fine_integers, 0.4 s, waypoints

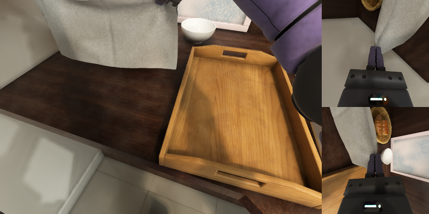R 522 170 246, 61 55 -57, 65 5 76, 2. L 490 477 244, 76 13 -64, -63 -10 -77, 2. Camera 132 31 349, 62 22 -75, 34 -94 0
52183,16958,24587,15268,21266,13425,154,48986,47700,24385,-18073,15398,-7129,184

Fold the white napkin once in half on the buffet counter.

52819,16948,24727,14444,21373,13624,121,48819,48046,24526,-17902,15533,-7246,0
